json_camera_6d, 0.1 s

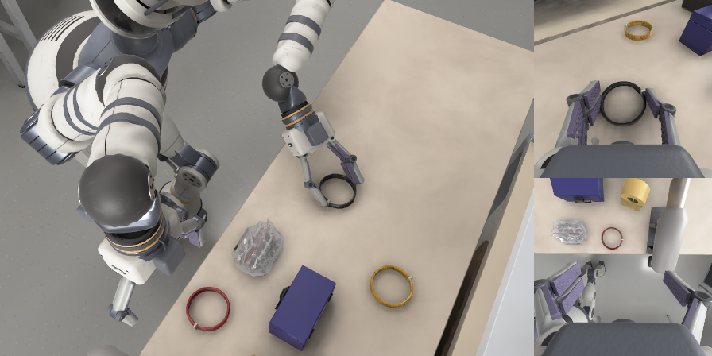R -142 133 660, 0 52 85, -50 73 -46, 120. L 139 18 966, 49 85 16, -82 52 -24, 71. Camera 1616, 1 -52 -85
{"right": {"position": [-0.142, 0.133, 0.660], "rotation": [0.864, 0.430, -0.262, -0.503, 0.735, -0.455], "gripper": 0.120}, "left": {"position": [0.139, 0.018, 0.966], "rotation": [0.287, 0.015, -0.958, -0.821, 0.519, -0.238], "gripper": 0.071}}

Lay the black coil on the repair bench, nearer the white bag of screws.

{"right": {"position": [-0.142, 0.133, 0.660], "rotation": [0.864, 0.430, -0.261, -0.503, 0.735, -0.455], "gripper": 0.120}, "left": {"position": [0.139, 0.019, 0.967], "rotation": [0.290, 0.019, -0.957, -0.822, 0.518, -0.239], "gripper": 0.094}}
